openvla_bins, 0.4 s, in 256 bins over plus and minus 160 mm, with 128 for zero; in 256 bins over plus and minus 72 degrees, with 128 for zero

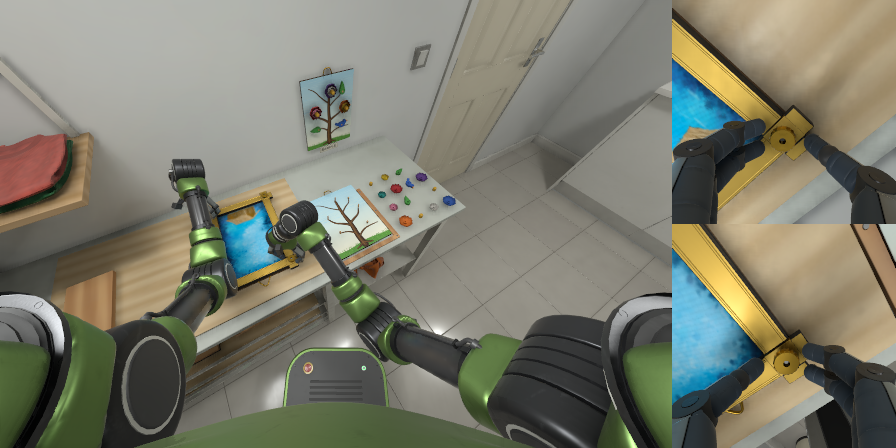R -155 110 755, 4 57 82, 100 3 -7, 37, tips 0 -28 145, 12 26 146, -12 26 146. L -491 -47 864, 4 59 81, -90 -33 28, 37, tips 0 28 146, 12 -26 147, -12 -25 147. Base. Head 0 55. Camera 1538, 0 -57 -82

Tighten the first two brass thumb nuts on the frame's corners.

128 130 129 128 93 78 69 128 128 128 128 128 128 128 128 128 128 129 128 128 86 68 70 128 128 128 128 128 128 128 128 128 128 128 128 128 128
